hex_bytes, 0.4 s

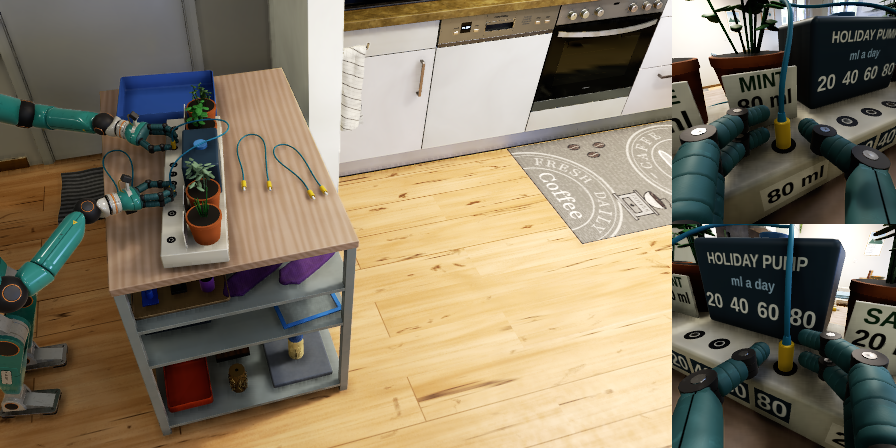R -467 1215 1383, 83 10 55, 56 -11 -82, 26, tips 0 -22 146, 12 21 147, -12 21 146. L -502 1215 1605, 96 8 -27, -28 11 -95, 26, tips 0 22 145, 12 -21 147, -12 -21 146. Base. Camera 1293, 2 70 71, 100 -2 0

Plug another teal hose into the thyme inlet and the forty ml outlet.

87480E74681872C806CD98008008008008008008008008008677F473D7EC73480BCDA800800800800800800800800800800800800
